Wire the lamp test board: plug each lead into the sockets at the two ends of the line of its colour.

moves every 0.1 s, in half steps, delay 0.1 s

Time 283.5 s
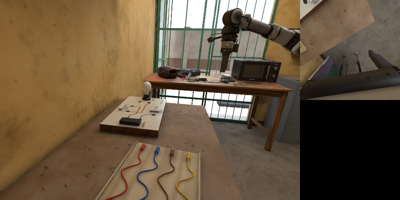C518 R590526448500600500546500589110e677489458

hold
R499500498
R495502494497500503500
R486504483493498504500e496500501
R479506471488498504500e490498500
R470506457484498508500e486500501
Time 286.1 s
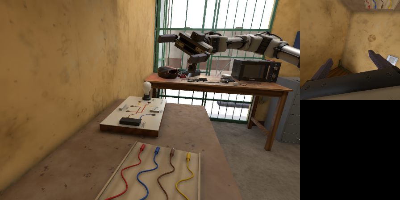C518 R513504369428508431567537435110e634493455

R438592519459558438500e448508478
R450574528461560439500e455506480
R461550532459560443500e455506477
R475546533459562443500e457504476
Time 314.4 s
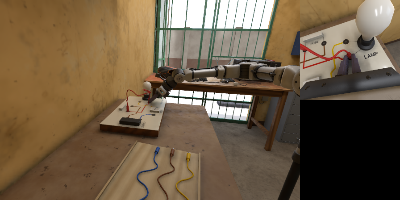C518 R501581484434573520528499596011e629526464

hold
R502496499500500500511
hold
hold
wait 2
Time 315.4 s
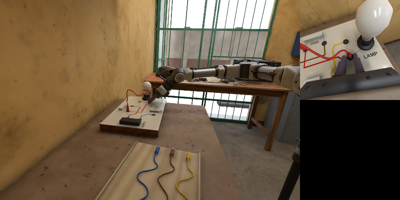C518 R502580484434573520528499596022e630526464

R536446481503496495500e528456500
R530436473507490487500e519438498
R515430462511484478500e491426495
R505442449514480473500e472426491
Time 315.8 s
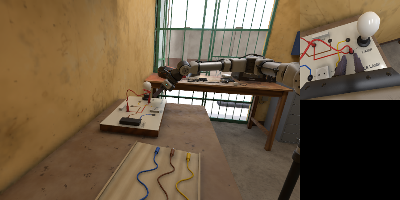C518 R509569480437575520524495597022e636517464

R499460436516478472500
R499480426514478470500
R500492418514478470500
R499500413516478472500e444452481
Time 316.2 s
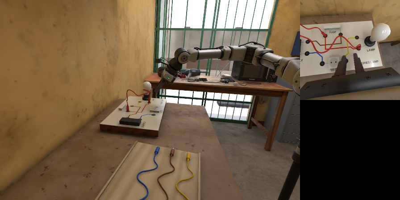C518 R509559467451585519506481598022e628504462

R498502412516478472500e438454478
R499502410514478470500e433466477
R498502412514478470500e429494483
R498502412516478472500e427498480
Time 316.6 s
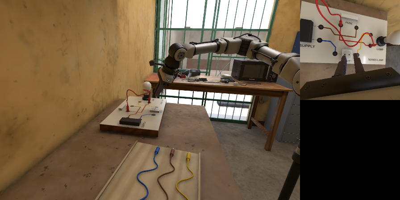C518 R509559448466591522485471595022e616495458

R498502412516478472500e423492472
R499500413514478470500e419506470
R499500413514478470500e418508466
R499502413516478472500e418496456
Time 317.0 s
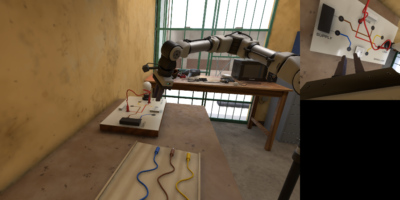C518 R509559429482594529463466587022e599495453

R499500413516478472500e420484446
R499498413516478472500
R497498414516478472500
R496500413514478470500
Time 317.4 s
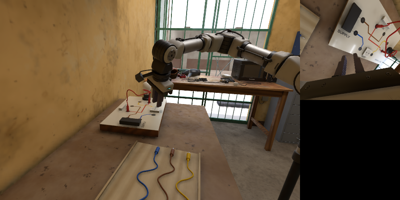C518 R508559410497592538442467575022e582493442

R497502414514478470500e426488419
R499508416516478472500e432488413
R498512419516478472500e436504415
R498520422516478472500e437522417
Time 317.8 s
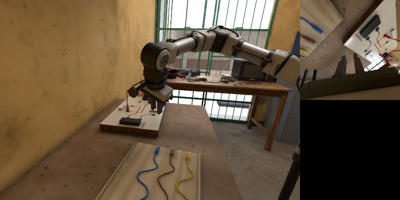C518 R507560392509587549425474560022e566491425

R496528426516478472500e442524413
R497536427516478472500e450514404
R496542429514478473500e455518400
R497542436513480474500e463524407
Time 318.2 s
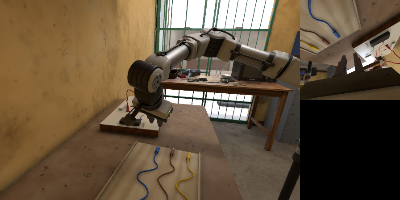C518 R507566376518577561412486545022e553496406

R498538447511482478500e473514413
R497530461509486482500e484508430
R497520474507492489500
R499512486503496495500
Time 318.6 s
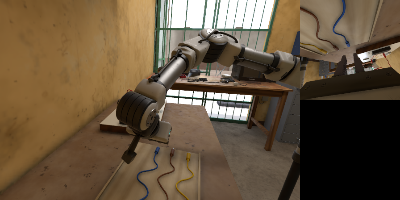C518 R506573364522568570405498532022e547499388

R501504494
hold
hold
hold
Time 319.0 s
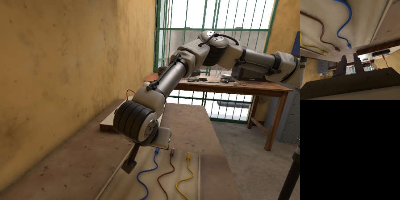C518 R506575362522567571405500530022e546501385

hold
R503510513500498500497
R506524526
R510534538
R512538540502498499500
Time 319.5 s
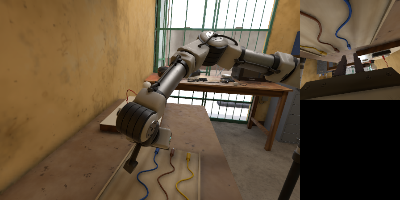C518 R506576364522567571404500529022e546501387

R508534529e501506514
R504530515e499508506
R501524507
R501522504
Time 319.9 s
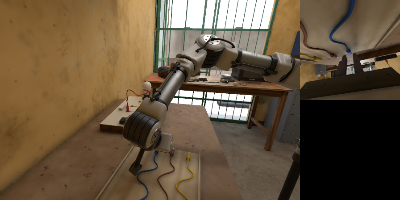C518 R508585371521566572404500528019e547503391

R500512500
hold
hold
R500500500500500500481
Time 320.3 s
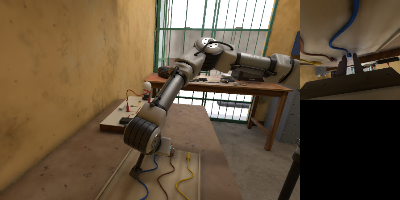C518 R509587372521566572404500528019e546505391

hold
hold
hold
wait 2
R500484500497504505500
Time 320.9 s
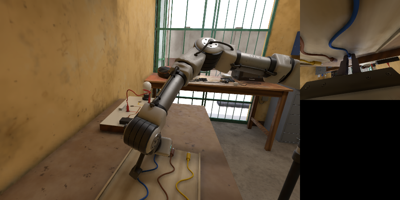C518 R509587372521566572404500528011e546505391

R500464500493508511500
R498448504488514517500
R495444509485518523500e526448541
R492448519483520527500e531446547
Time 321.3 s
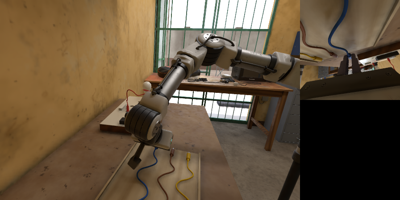C518 R508581372520571567406494534011e548500395

R491456528483522527500e534454555
R491466533482522525500e537462558
R489474537483520527500e536482566
R488476539483520527500e537498573
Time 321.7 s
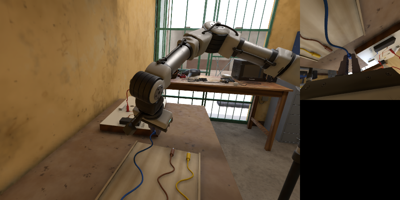C518 R507571377515582555415482550011e556490407

R486478540482522528500e538512578
R486478543482522528500e541514575
R486478543483522527500e544508567
R487476541483520527500e543518566
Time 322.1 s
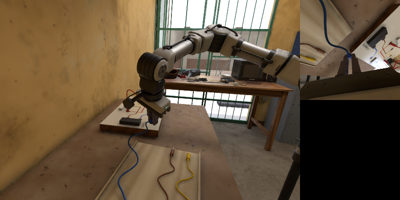C518 R504566386504591542429473565011e564491423

R486476540483520527500e545524564
R484478544482522528500e548512556
R484480544483522527500
R486478543483520527500
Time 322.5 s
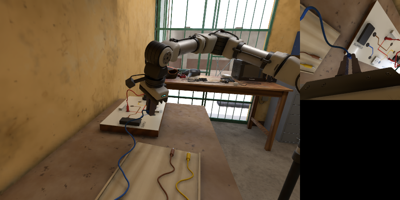C518 R501562395491595530446470579011e574494436

R486480543482520528500
R484484544482520528500
R483488545483522527500
R484490547483522527500e550514536
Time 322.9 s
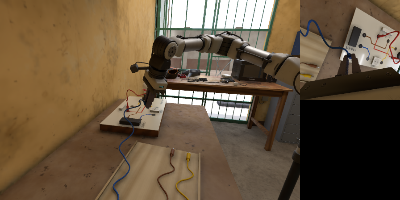C518 R498557404475595520465472589011e585496445

R485494548482520528500e552516535
R484496549482520528500
R484502547483520527500
R484514541483522527500
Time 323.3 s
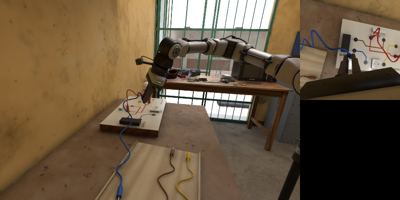C518 R494556414459590513485479597011e596500453

R486526537483522527500
R492542525485518525500
R494554512486516524500e527558517
R495560504488514520500e520554512
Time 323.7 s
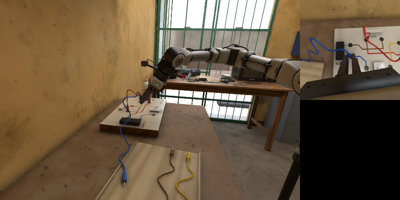C518 R491560421446583511502489599011e604510458

R497558503490512516500
R497544500492510512500
R498530501495506507500
R500516500498502504500
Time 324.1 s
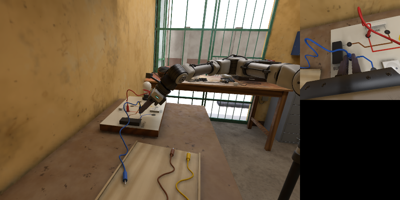C518 R490573422435575510514499599011e608522460

hold
hold
hold
hold
R498504501499500498500
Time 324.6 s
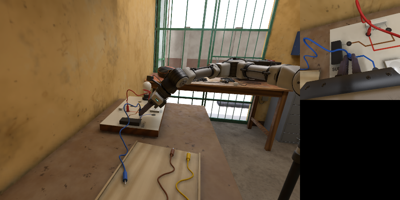C518 R491575422434574510515500599011e608524460

R497508500
R499514498
R500516500
R500522500
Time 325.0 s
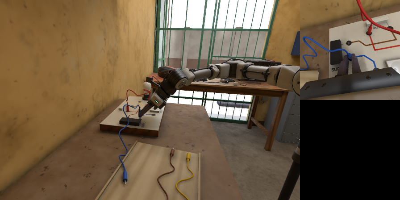C518 R490577422434575509514500599011e608525460

R500528500e500510500
R501536502
R501538502
R500538500
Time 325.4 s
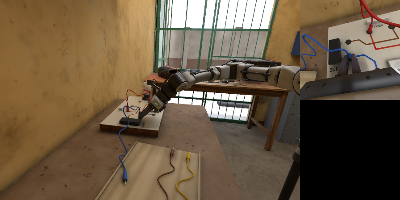C518 R490580422433573509514500599011e608527460

R502530499498502494500
R500524500
R500518500
R502512499
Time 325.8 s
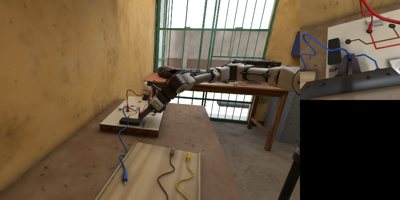C518 R490580422432573510515501599011e608529460

R502508499
R502506499
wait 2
R502500499
R502496499
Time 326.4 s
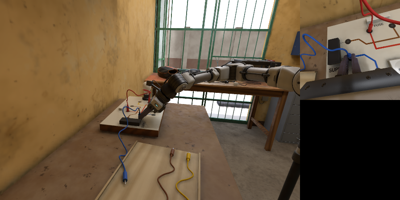C518 R490580422433574510515501599011e608528460

hold
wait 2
R502496499500500500511
hold
hold
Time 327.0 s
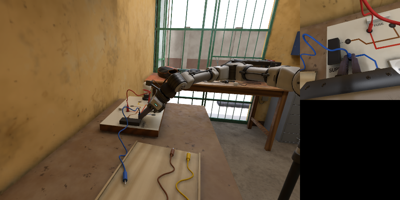C518 R490580422434575510515500599011e608527460

hold
hold
hold
R508494501
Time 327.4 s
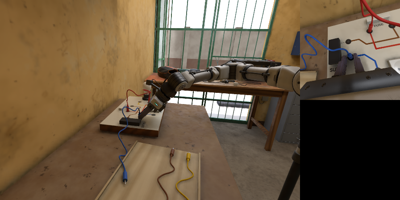C518 R490579422434575510515501599022e608527460

R522478498e518478506
R531460493497502497500
R534446488494504492500
R527444483487510487500
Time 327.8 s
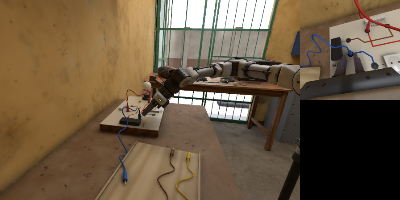C518 R495573421435576509516502599022e610523461

R514446476482516481500
R502454467477518478500e460464486
R495464463475518476500e456468484
R493476459477520475500
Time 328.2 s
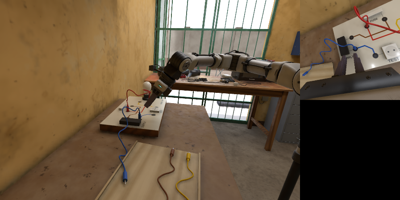C518 R497562416447585504528513595022e607516460

R492484452478520476500
R490492446477520478500
R489498445475520476500
R489500442477520475500e446500472
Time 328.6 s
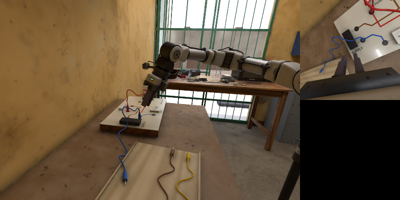C518 R496559405463593496545522587022e596513455

R489502439477518475500e446498469
R488500440477518478500
R488500440477520478500
R488502440477520475500
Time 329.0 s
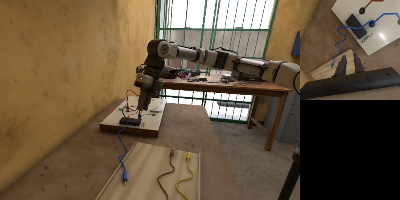C518 R493559392478596483561527575022e584513449

R488504440477520475500
R489506442477520478500
R489508442477520478500e466516471
R489512445477520478500
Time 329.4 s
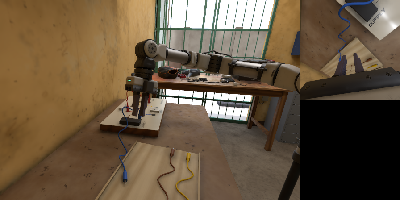C518 R490560380492595469576526560022e574517442

R487514446477520478500
R488518448475518476500
R488520448475518476500
R488524448477520478500
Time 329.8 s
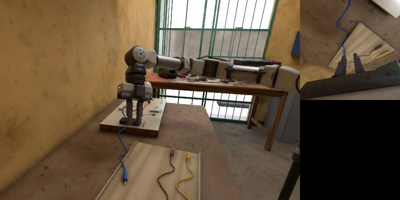C518 R488563369502589455586521546022e567523436

R488526448477520478500e479534474
R489528452477520475500e481532474
R488532453478520476500
R489532458478518479500
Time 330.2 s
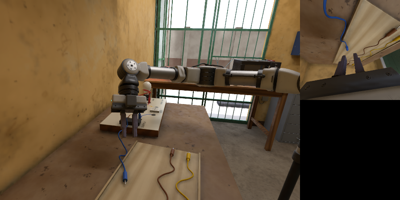C518 R486569358509579440595511529022e563530430

R492526465482514484500
R494516474487512487500
R495510481491508492500
R497506490493504495500
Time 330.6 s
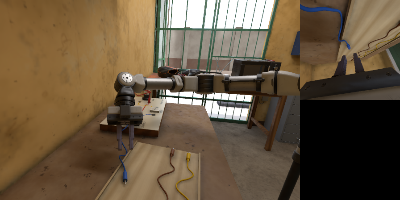C518 R484574350511568428599501516022e561538426

hold
R500500500
hold
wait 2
R501512486500500500497
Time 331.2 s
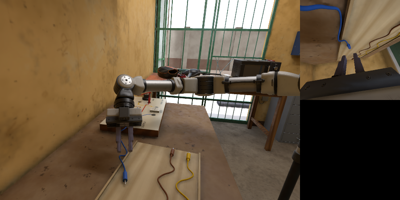C518 R483575349511567426599500515022e561540425

R503524472
R506534459500498500500
R507536458
R505534468
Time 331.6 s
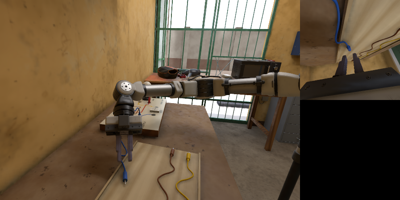C518 R484580343512567426599500516019e560542423

R502530483e496508493
R499526493
R499520498
R500514500
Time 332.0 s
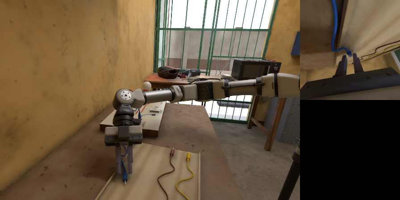C518 R484586339512567426599500516019e559545421

hold
hold
R500500500499500498481
hold
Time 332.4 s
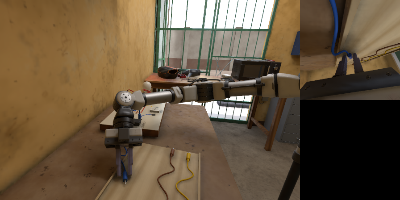C518 R484588339512567426599500516019e559546420

hold
hold
hold
hold
hold
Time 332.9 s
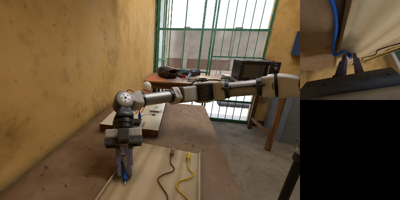C518 R484588339513566426599499516014e559546420

hold
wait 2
R501480502504496505500
R501458504508492509500
R504438517514488514500
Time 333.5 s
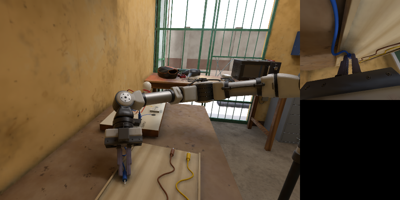C518 R484586340513567427598500517011e559545420

R509432534518484519500e502438524
R515442553520482522500
R517460566523482522500
R519472574525480524500
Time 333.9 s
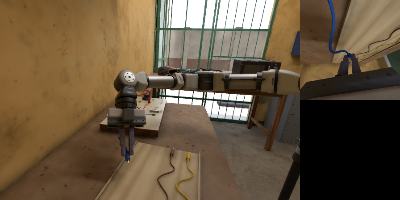C518 R486573346510577437595511528011e560534425

R520476579525480524500e531456544
R519476580523480522500
R519476580523480522500
R519478580525480524500
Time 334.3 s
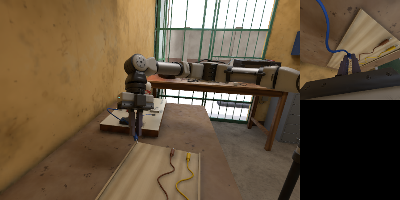C518 R490568363503588453587520544011e567525435

R518476579523480525500e544464541
R518474579522480524500e548460540
R519476580523482522500e549466538
R519478580525482524500
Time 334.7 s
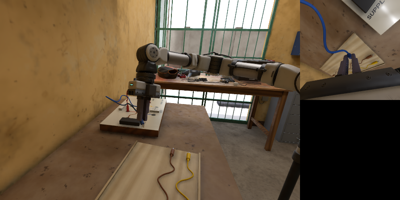C518 R494562380493595468575526561011e576518444

R518478579525480524500
R518480579523480522500
R518484579523482522500e565482535
R517488581525480524500e569484534
